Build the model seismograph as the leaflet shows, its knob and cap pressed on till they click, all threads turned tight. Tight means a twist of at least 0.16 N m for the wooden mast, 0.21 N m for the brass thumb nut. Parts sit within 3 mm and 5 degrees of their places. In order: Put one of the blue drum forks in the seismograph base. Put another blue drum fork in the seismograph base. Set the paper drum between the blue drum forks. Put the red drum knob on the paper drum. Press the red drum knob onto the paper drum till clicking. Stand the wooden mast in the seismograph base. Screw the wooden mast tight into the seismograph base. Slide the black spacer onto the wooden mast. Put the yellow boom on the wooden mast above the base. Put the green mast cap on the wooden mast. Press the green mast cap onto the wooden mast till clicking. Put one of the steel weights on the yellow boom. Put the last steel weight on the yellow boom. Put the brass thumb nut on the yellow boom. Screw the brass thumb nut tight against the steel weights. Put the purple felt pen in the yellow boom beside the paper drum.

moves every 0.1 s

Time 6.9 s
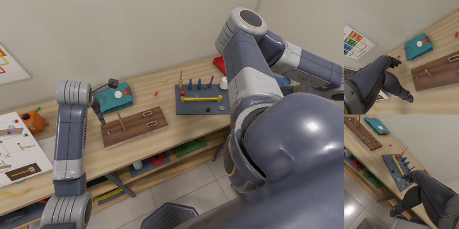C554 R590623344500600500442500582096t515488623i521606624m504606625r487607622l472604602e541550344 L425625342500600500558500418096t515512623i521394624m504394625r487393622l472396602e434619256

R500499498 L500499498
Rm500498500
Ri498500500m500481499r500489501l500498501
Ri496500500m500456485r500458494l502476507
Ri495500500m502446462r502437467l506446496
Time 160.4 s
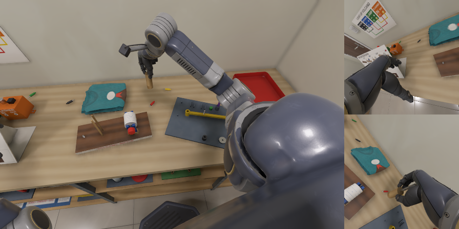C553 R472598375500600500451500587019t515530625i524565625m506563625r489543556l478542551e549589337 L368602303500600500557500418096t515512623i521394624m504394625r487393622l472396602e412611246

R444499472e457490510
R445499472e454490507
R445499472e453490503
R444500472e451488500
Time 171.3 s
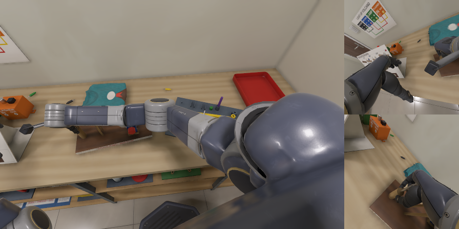C553 R395641338494600497450500587011t515528624i515564626m506544571r490540562l479539556e491591320 L368601303500600500557500418096t515512623i521394624m504394625r487393622l472396602e413610246

Rm500500497l500500498
Rm500500497r500501497l500500498
hold
Rm500500497r500501497l500501498
hold
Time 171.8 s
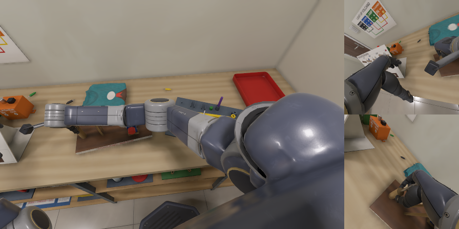C553 R395641338494600497450500587011t515528624i515564626m506544566r490541558l478540553e491591320 L368601303500600500557500418096t515512623i521394624m504394625r487393622l472396602e413610246

Rm500500497r500501498l500501498
hold
Rm500501498r500501499l500501499
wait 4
Rt501504499i501496499m500500501r500500501l500500501
Rt500496500i500504500m500500502r500499502l500499502
Rt498495500i501504500m500500503r500499503
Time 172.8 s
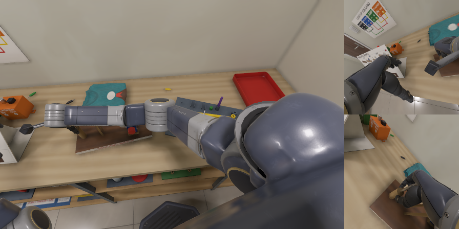C553 R395641338494600497450500587013t515527624i516565626m506545564r490542557l478541552e491591320 L368601303500600500557500418096t515512623i521394624m504394625r487393622l472396602e413610246

Rt493497500i507502500m500500503l501499502
Rt487502500i512498500r500500502
Rt486507500i514494500m500500502
Rt490508500i509492500r500500501l500500501
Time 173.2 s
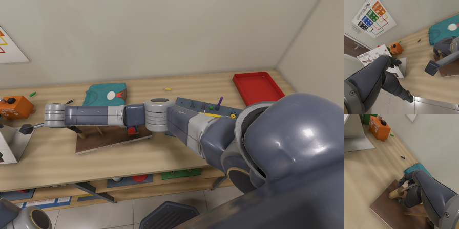C553 R395641338494600497450500587014t502526625i528565626m506545567r490541560l478540554e491591320 L368601303500600500557500418096t515512623i521394624m504394625r487393622l472396602e413610246

Rt499509500i502492499m500500502r500500501
Rt505510499i495490498r500500501l500500501
Rt508510499i493490497r500500501
Rt509506500i495493498r500500501
